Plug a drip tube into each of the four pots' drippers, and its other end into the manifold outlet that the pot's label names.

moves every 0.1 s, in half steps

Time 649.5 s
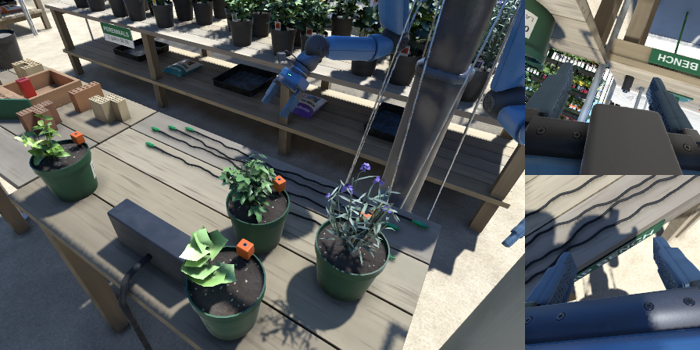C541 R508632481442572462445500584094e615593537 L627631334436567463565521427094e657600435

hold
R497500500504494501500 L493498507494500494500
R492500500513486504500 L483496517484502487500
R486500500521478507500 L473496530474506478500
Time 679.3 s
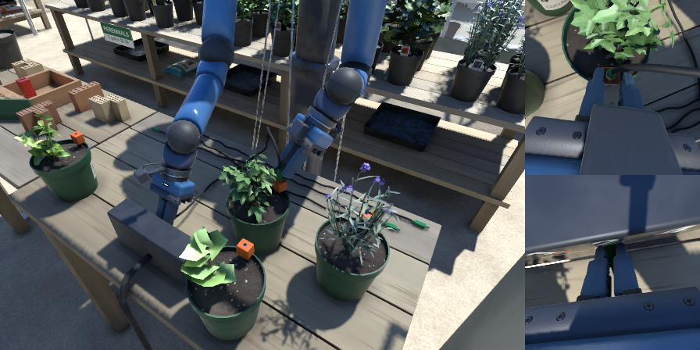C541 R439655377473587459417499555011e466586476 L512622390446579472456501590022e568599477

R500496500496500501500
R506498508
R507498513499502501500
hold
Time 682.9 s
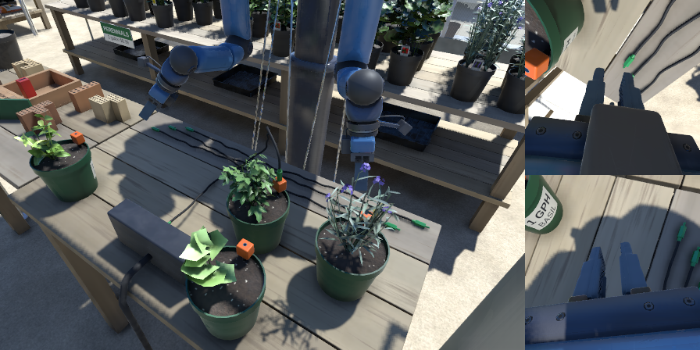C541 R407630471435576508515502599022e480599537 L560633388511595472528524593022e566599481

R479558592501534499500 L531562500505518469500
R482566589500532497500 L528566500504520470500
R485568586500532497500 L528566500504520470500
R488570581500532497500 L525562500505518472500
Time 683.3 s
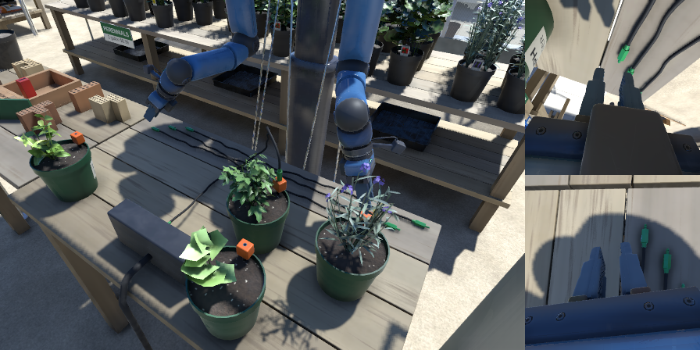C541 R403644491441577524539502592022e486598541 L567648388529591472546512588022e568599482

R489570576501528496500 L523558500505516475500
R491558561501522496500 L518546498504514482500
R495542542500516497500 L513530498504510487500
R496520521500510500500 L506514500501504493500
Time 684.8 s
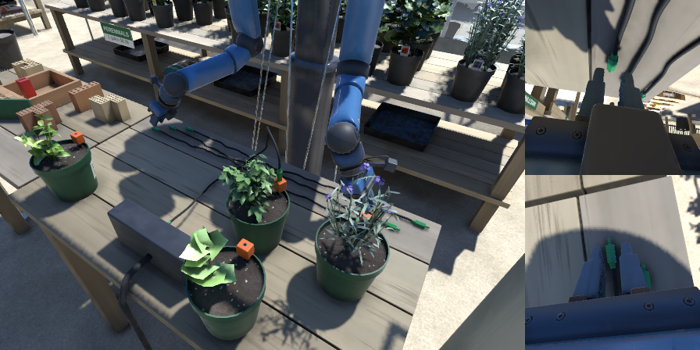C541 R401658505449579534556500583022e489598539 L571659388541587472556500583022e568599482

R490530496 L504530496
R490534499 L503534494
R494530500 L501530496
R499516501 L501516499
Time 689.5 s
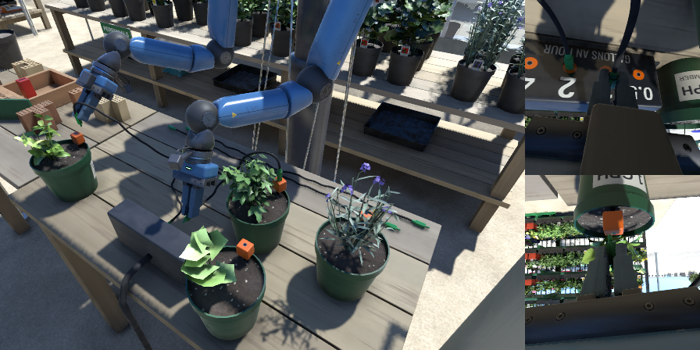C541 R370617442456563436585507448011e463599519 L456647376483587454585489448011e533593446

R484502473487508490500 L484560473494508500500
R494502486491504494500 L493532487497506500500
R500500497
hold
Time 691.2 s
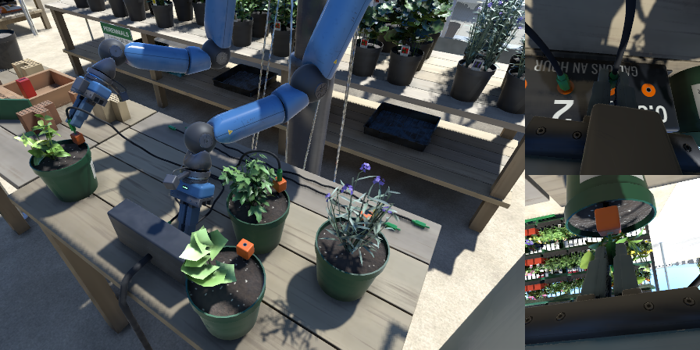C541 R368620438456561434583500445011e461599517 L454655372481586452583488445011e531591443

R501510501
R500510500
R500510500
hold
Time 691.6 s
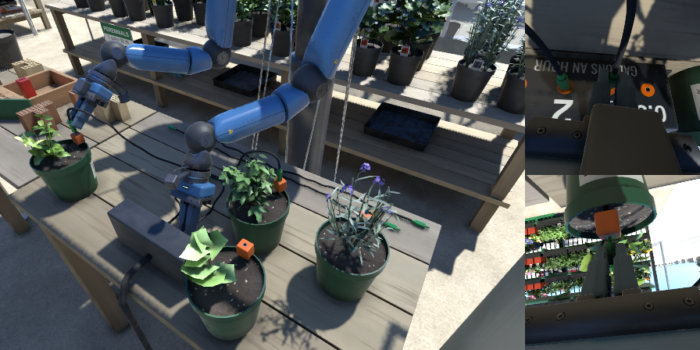C541 R368621438456560434583500445011e461599518 L454655372481586452583488445011e531591443

hold
R500520500503500497500
R500532500
R500540500
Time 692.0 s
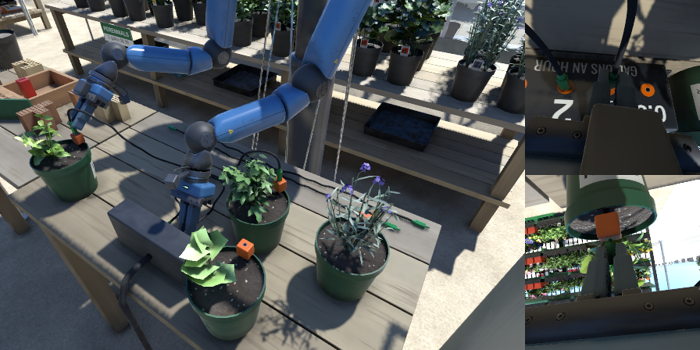C541 R368621438456560433583500445011e462599518 L454655372481586452583488445011e531591444

R500548500
R500550500
R499550499
R499550499
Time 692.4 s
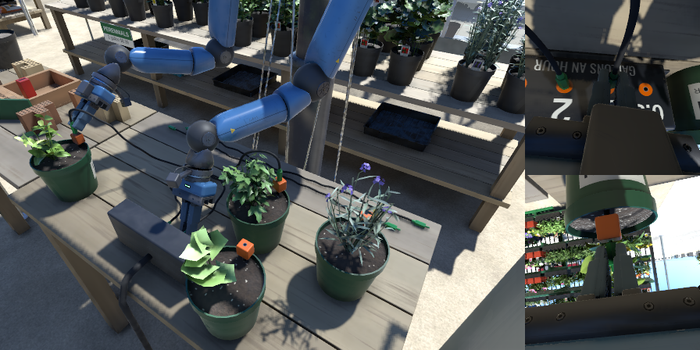C541 R369622439454557432583501444011e463599518 L455654373481586452583488445011e531591444

R499546499
R499526499
R499506499
R499498499
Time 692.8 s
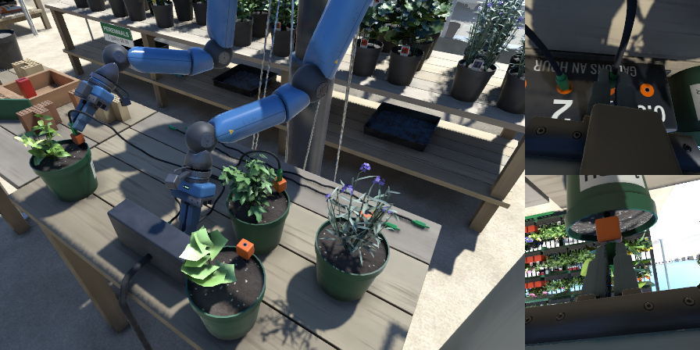C541 R368623438456560434583500444011e462599518 L454655372481586452583488445011e531591443

R500492500
hold
hold
hold
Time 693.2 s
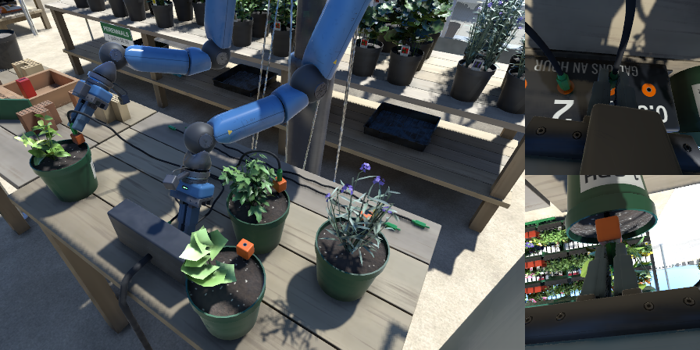C541 R368623438457562435583499445011e461599517 L454655372481586452583488445011e531591443

hold
R500496500500500500511
R500498500 L501500499
R501500501500500500500 L500500497
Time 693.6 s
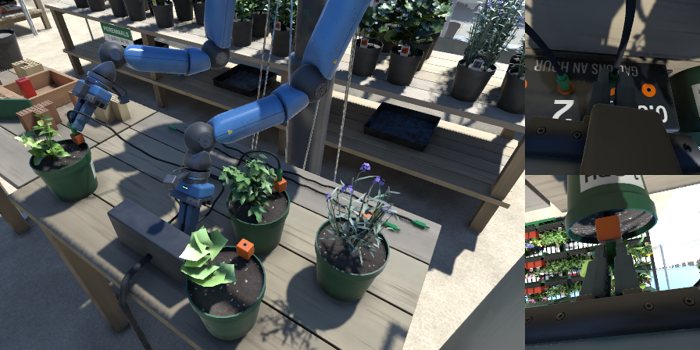C541 R368622438457562435583499445019e461599517 L454655372481586452583488445011e531591443

L497500494
L494500492
L493500490
L496500493
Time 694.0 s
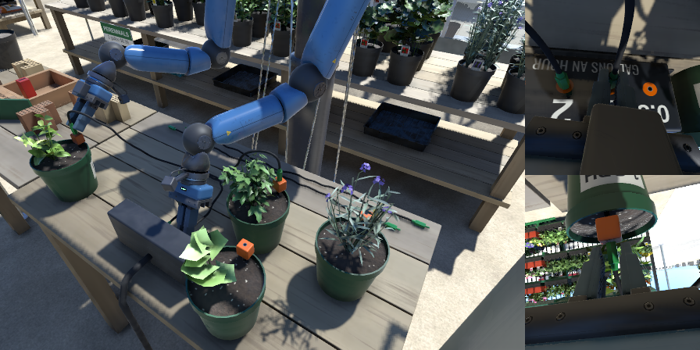C541 R368622438457563435583499445022e461599517 L453655371482586453583488445011e529590442

hold
hold
hold
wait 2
R499502496
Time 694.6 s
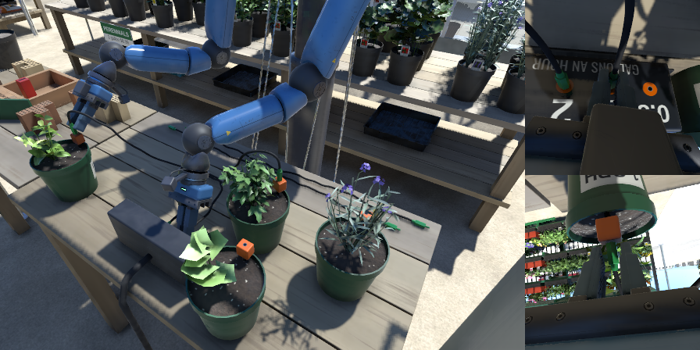C541 R368622439457563435583499445022e461599517 L453655371482586453583488445011e529590442

hold
hold
hold
L487498482497500503500
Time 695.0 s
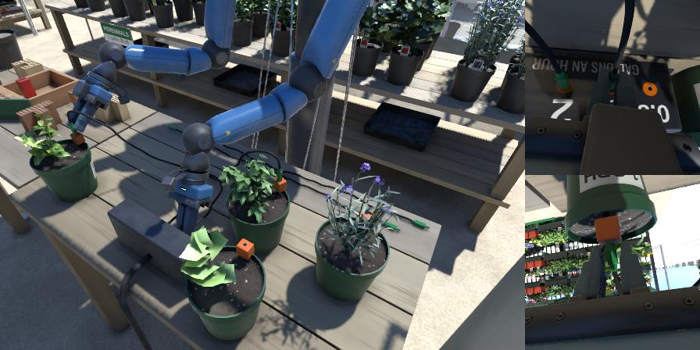C541 R368623438457563435583499445022e461599517 L453655371481586453583488445011e529590442

L481498470496500504500
L477496463492502506500
L471494455490502507500
L471494455490500507500
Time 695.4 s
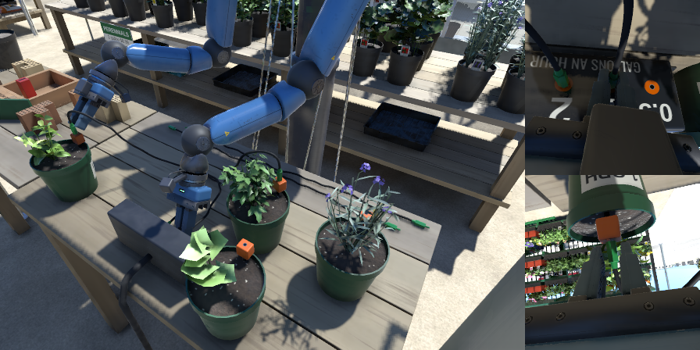C541 R369622440457562435583499445022e461599517 L452655369481586452582487445011e527589440

L471494458
hold
L477494463
L489496480496500504500
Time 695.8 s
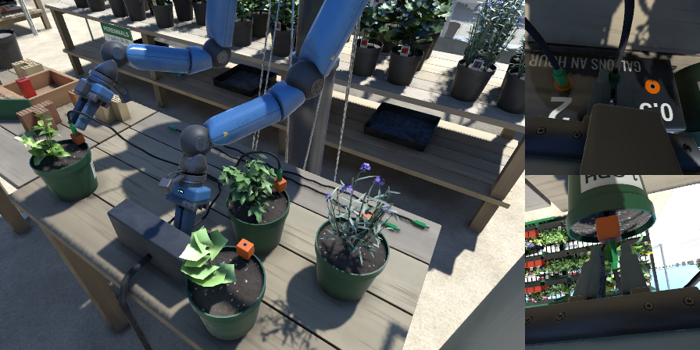C541 R369622439457562435583499445022e461599517 L452655369481586452583487445011e526588440

L500498497501500501500
L503500506
L506500508
hold
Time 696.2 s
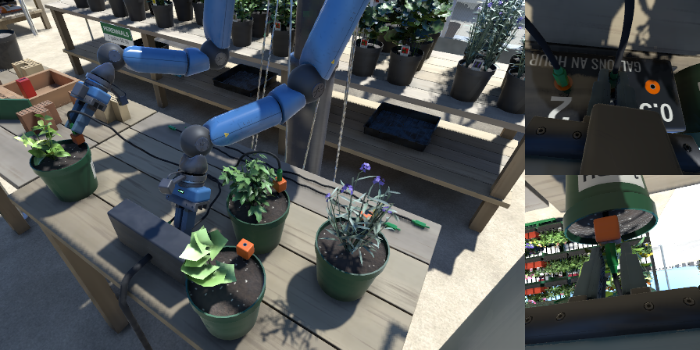C541 R368623437457563435583499445022e460599517 L452655369481586452583488445011e529590441

hold
hold
L506500508
L506500508
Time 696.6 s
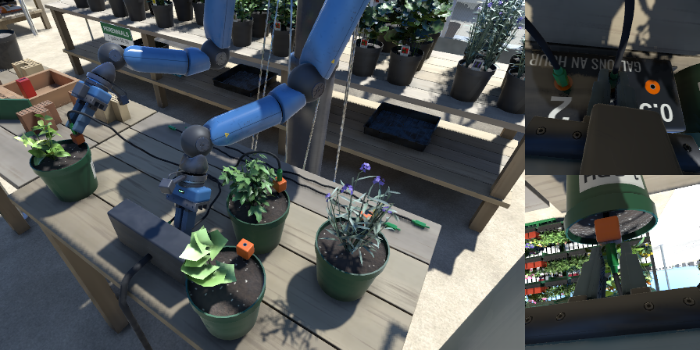C541 R368623438457563435583499445022e461599517 L452655369481586452583488445011e529590442

L504500504
L501500501500500500511
hold
L503500500
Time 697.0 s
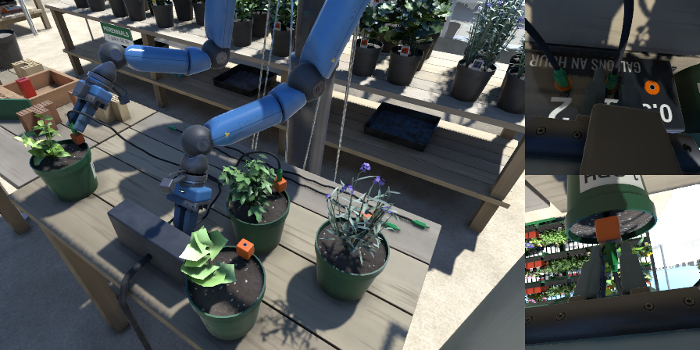C541 R368623438457563435583499445022e461599517 L452655369481586452583488445022e528590441

hold
R501498501 L500496500
R507490510 L504478510
R514480523 L510456518499498499500
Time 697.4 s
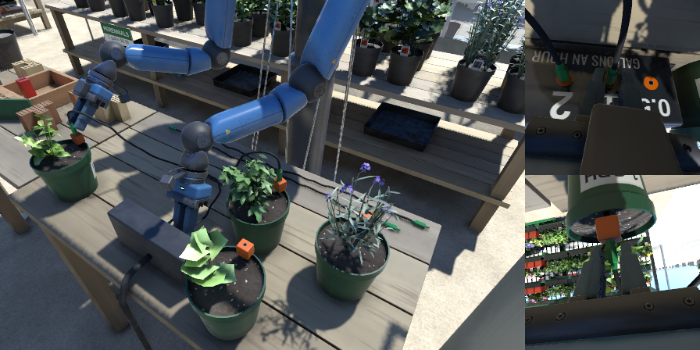C541 R369621439457563435583499445022e461599518 L453652370481586452583488445022e529590442

R523470534504498504500 L518438507497494494500
R530464541509494511500 L523424489494488492500
R537464545514488517500 L528420474491484489500
R540466548520486520500 L529420467490482487500
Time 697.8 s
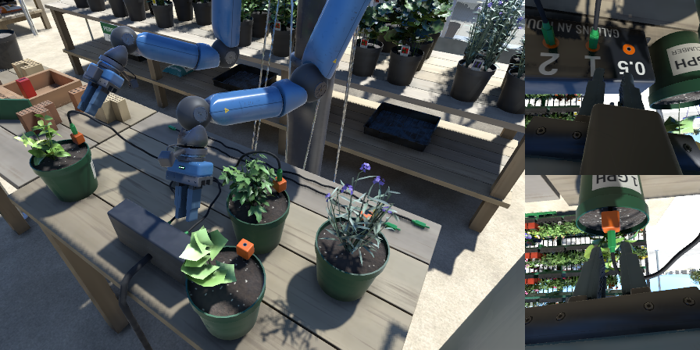C541 R376614449455564437586512450022e468600522 L458636367491584446586480454022e530591443

R540474548526484520500 L532420462489482489500
R539486546527484518500 L539418460487480490500
R537502545530484515500 L551420460486476492500
R536514544531484511500 L561420459484472496500
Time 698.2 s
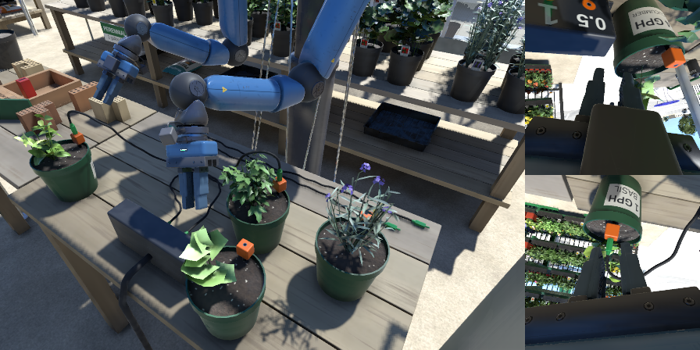C541 R385612459454571446588532466022e476600526 L468618359506578438591470471022e528589440

R531522539531484508500 L576428460484470502500
R529528537531484508500 L589438464483466506500
R529534537533482507500 L602452474482462510500
R527536535533484504500 L609466487482460516500
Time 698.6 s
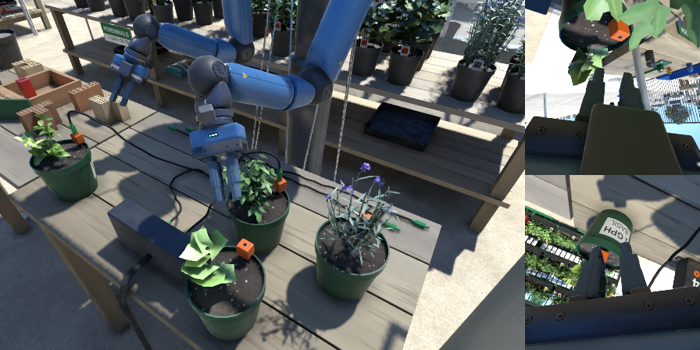C541 R391619467456580459589543487022e481600529 L488605352519571432597475500022e533591440

R524538535533484504500 L615482501485458518500
R524538535533484504500 L616494513489458520500
R524538535533482504500 L613504525492458520500
R524538535531482503500 L612512532493460518500
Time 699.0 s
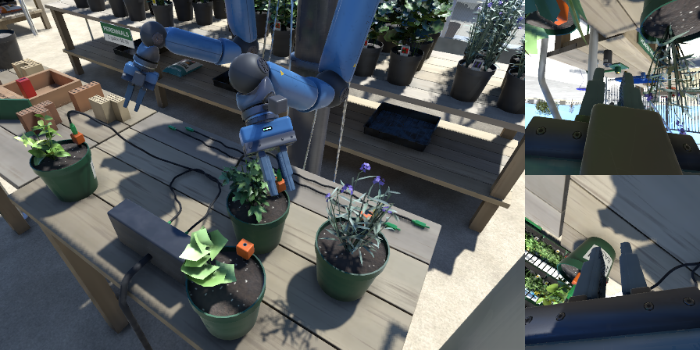C541 R396627475458587474588546510022e485599532 L513604355529569434594491532022e545596446

R523536534531482503500 L609520537494462517500
R524538535533482501500 L606526540494462517500
R524538535533482501500 L602530542493462516500
R523536537531482500500 L599534542494464514500
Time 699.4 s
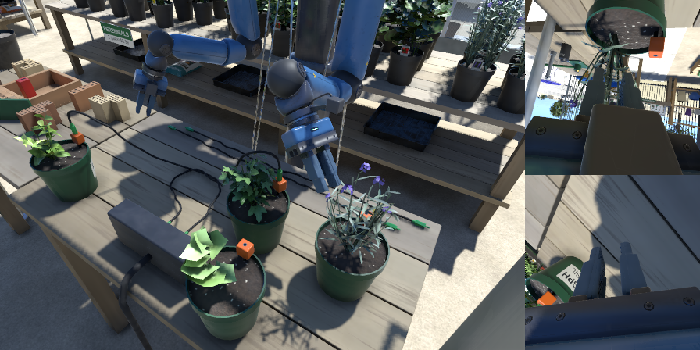C541 R402636483459591490585542532022e488599535 L536610364538571440582505557022e557600457

R523536537531482500500 L598538540496468510500
R523536537531482500500 L596544539496470507500
R523536537530480498500 L594552539494474503500
R521536538530480498500 L589560538496476499500
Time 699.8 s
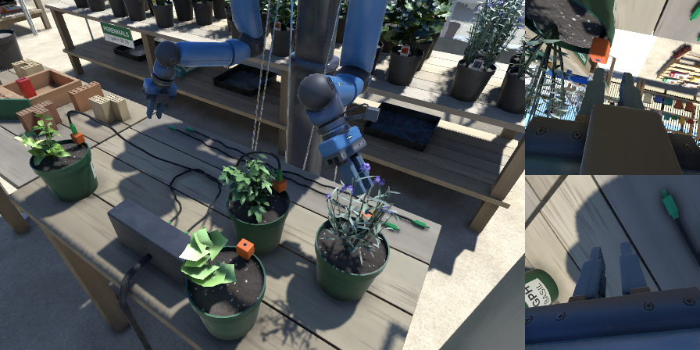C541 R407644491460592505579531553022e490598539 L557621373546571446568511573022e566600470

R521536538530480498500 L584570538497480494500
R523536539530478498500 L575578538497484492500
R523534537528478497500 L568582536499488490500
R523536537528478497500 L562586536501492487500
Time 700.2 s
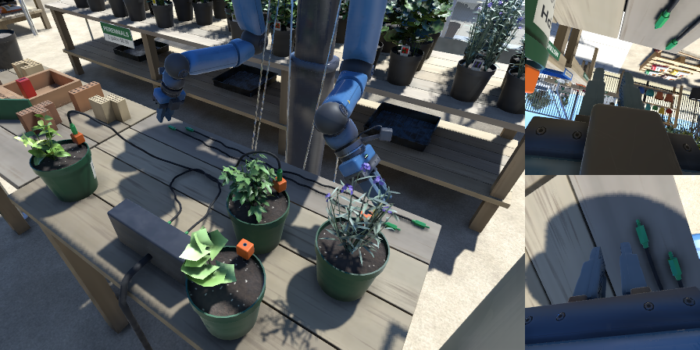C541 R412652499460590518569516571022e493597543 L574638381556567451559508580022e571598482

R520534537527480496500 L557590536503494486500
R519530532524482496500 L551588534504496487500
R514522525520484497500 L541572527503496489500
R510514518514488497500 L528552520501498493500
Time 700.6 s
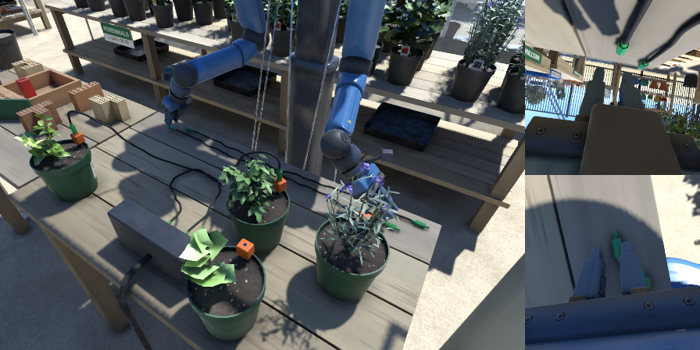C541 R415658506459587528559502581022e494596546 L584656387564562455557501582022e571597487

R506508508 L513528510501500496500
L504508504
hold
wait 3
R500498500
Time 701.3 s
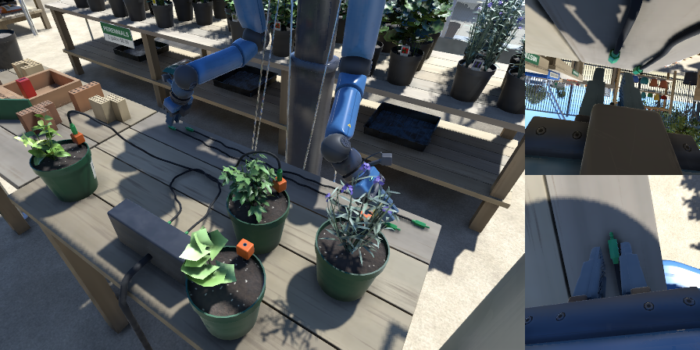C541 R416658506459587529558500582022e494595546 L585658388565562455557500582022e571597487

R501498501 L501498499
hold
hold
hold
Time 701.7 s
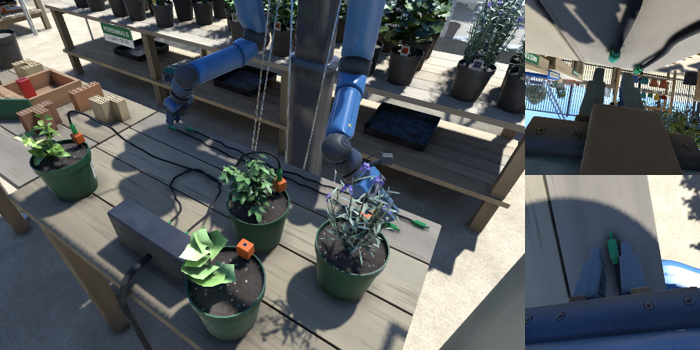C541 R416658506459587529558500582022e494595547 L585658388565562455557500582022e571597487

R497514503 L501514499
R494530503 L504526496
R494534503 L506530494
R494530503 L504528496
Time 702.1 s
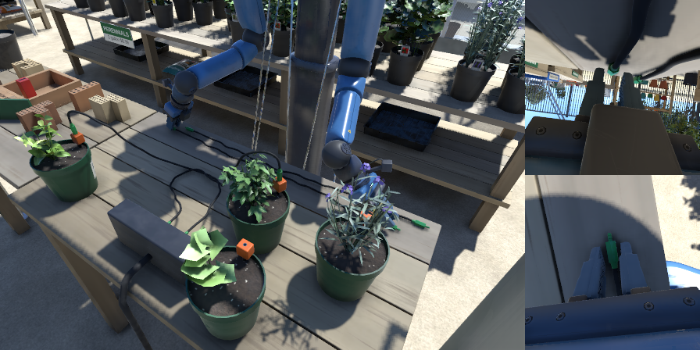C541 R415664507459587529558500582022e494596545 L586663387565562455557500582022e570598485

R496518501 L503516497
L501504499499500501500
hold
R501500501500500500478 L499500501500498500478
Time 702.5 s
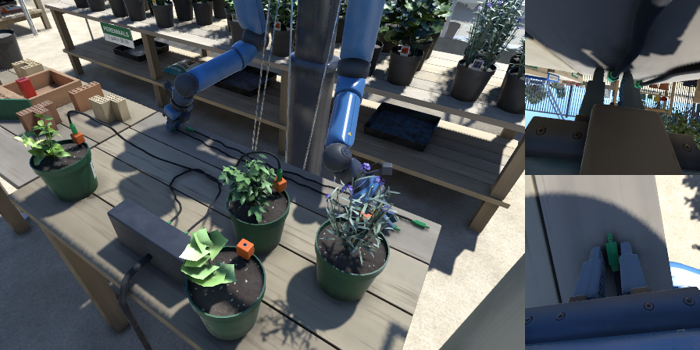C541 R414665507459587529558500582022e494596545 L586665387564562455557501582022e569598484

hold
hold
hold
hold
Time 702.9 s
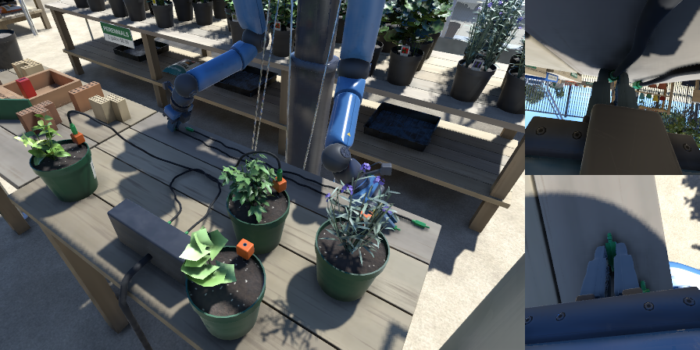C541 R415666507459587529558500582011e494596545 L586665387565562455556500583011e569598484

hold
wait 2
R507476493 L496480504
R514452483500496500500 L490462507499500501500
R517440457494488500500 L487458504496492510500
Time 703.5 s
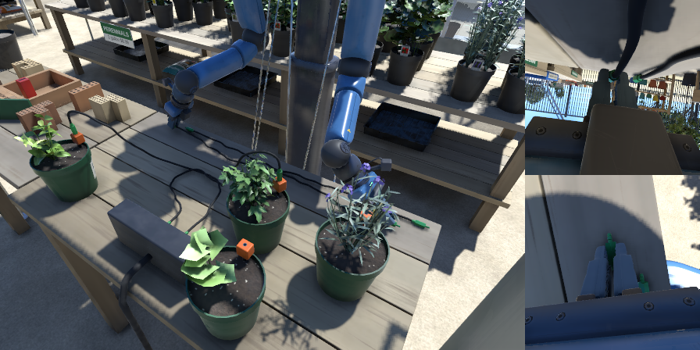C541 R416661505459587528557500582011e494595547 L585661387565562455556501583011e570598486

R516436432487480502500 L487458499493484518500
R518434414482474502500 L489462494492478526500
R519436407480472500500 L490468490490476530500
R519438404480470500500 L489472489489474531500
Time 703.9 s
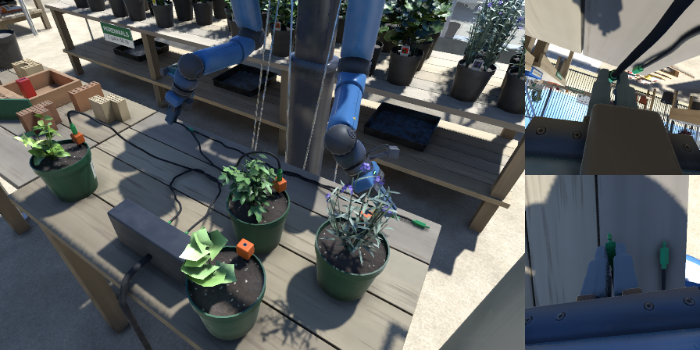C541 R420646488454588510541511590011e489596550 L582652387559570460542515589011e569598486

R521440402480470500500 L489472489489472531500
R523444399480468500500 L489470489490472530500
R525448398480468500500 L487468490490474530500
R528456395480468500500 L486468489490474530500
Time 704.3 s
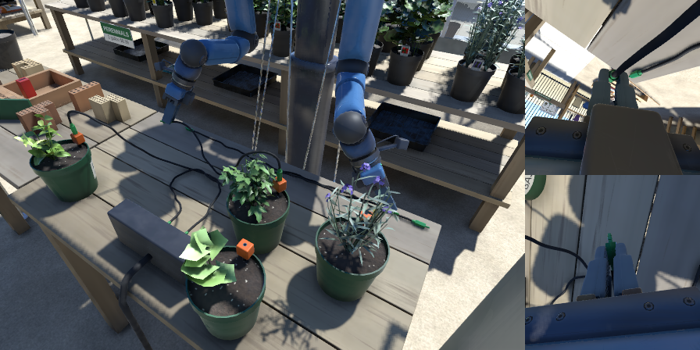C541 R425634466454588486519525595011e483597546 L580646384549580465517530594011e567599483

R532462394479466499500 L486470489490474533500
R533468392479466499500 L487470487490474533500
R535474391479466499500 L486468489490476533500
R537482391480466497500 L486468489490476533500
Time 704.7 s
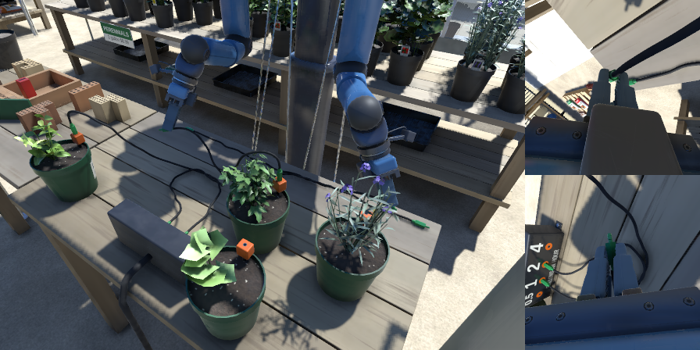C541 R432627442461584462495539592011e478599538 L577639382535588467491538592011e565599479

R540488391480466497500 L486468489490476533500
R542494389480466497500 L486466489489476534500
R543498391482466496500 L486466489489478534500
R543504394483466497500 L484466487489478534500
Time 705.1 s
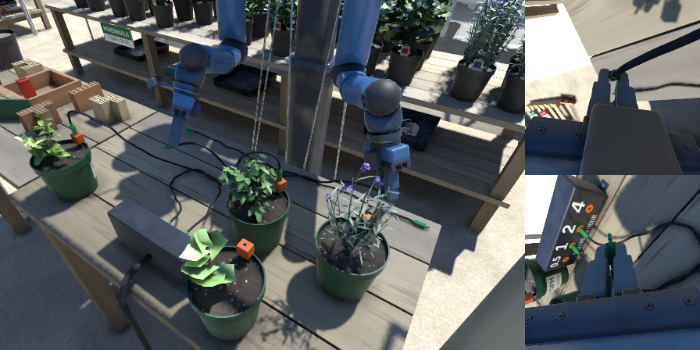C541 R441625418475578443474552581011e474600526 L573632379517592465465539585011e564600477

R543510394483466497500 L484466487489478534500
R543518396484468499500 L483466486492480534500
R543524399486468497500 L480468486492480534500
R543536402487468499500 L479468482490480535500
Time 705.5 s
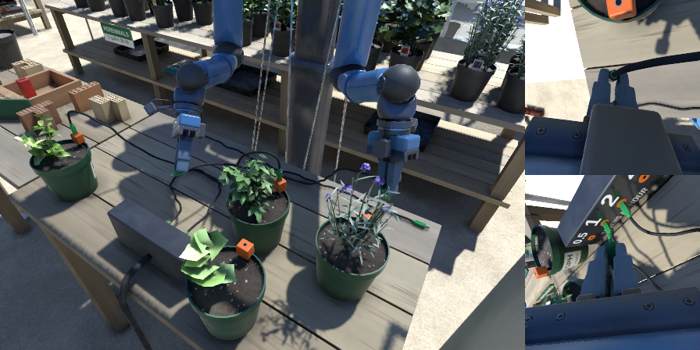C541 R451628395492571430456560566011e472599513 L569624376500591459442533574011e563600474

R542548409490470499500 L476470479492480537500
R540560416494472500500 L472472475493482538500
R538568422497474500500 L467476471493484538500
R535576430500476503500 L464486465493484538500
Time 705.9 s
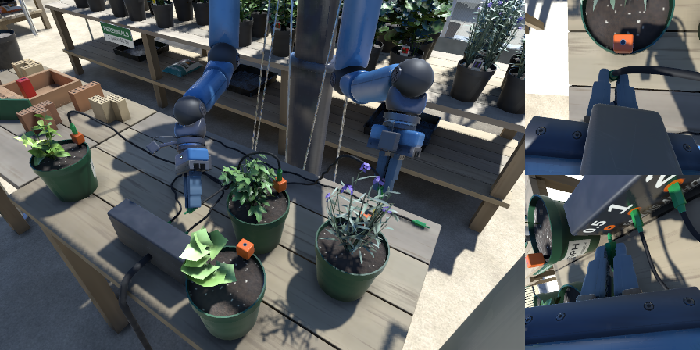C541 R460640375508567426443564552011e469596497 L563618371480586453425518563011e563600470

R531578438501478504500 L463494463496486535500
R525568452503482503500 L467500471499488530500
R517552469503488503500 L476502479500492520500
R507528487 L487502490500496511500
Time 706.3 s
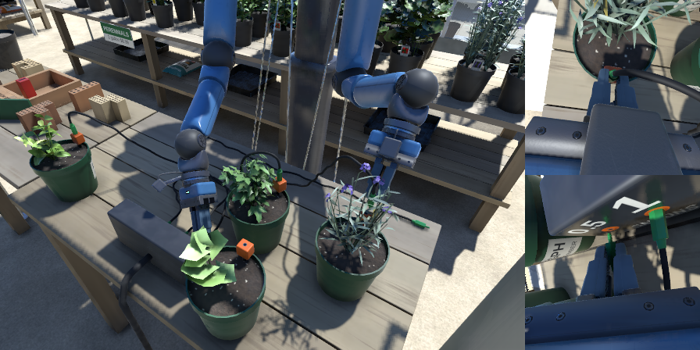C541 R466654364517568429435562544011e468589481 L556618364467580449417501556011e563600467

R501508499 L496500499
hold
hold
hold
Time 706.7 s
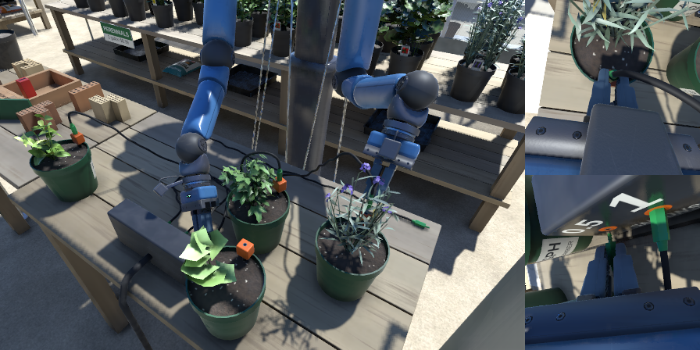C541 R467655364516568429434561544011e468588480 L556618364466579449417500556011e563600467

hold
hold
hold
R499500501
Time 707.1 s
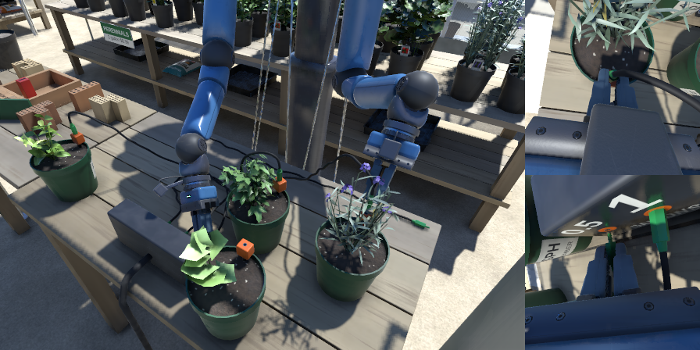C541 R466656364516569429434561544011e467588480 L556618363466579449417500556011e563600467

hold
hold
hold
hold
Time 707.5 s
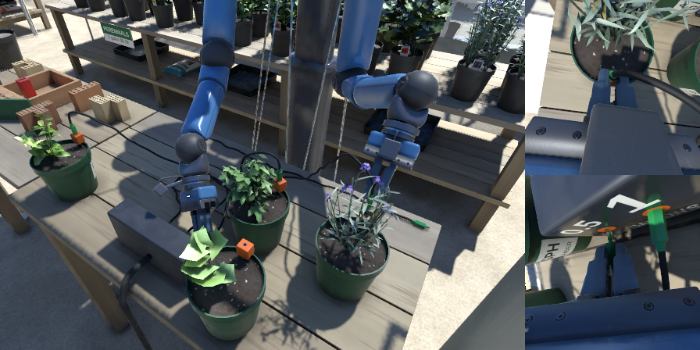C541 R466656364516568429434561544011e467588480 L556618364466579449417500556011e563600467

L500506500
L499514499
L499514501
L499510501
